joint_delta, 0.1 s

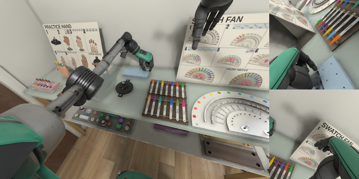R joints 111 17 -69 83 -120 97 -121, 602 4 257, 0 0 -100, 100 0 0, 96, tips 15 -12 123, 21 106 124, 4 106 125, -13 107 122, -28 104 102. L joints 81 22 -33 39 79 -86 -83, 692 212 26, 13 -6 -99, -11 99 -8, 5, tips 15 -32 124, 16 -62 126, 6 -43 74, -10 -40 66, -22 -39 59. Torso joints 161. Camera 182 37 402, 61 35 -71, 40 -91 -10

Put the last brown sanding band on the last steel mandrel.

L499499500498499502498501t500500500i500500500m500500500r500500500l500500500
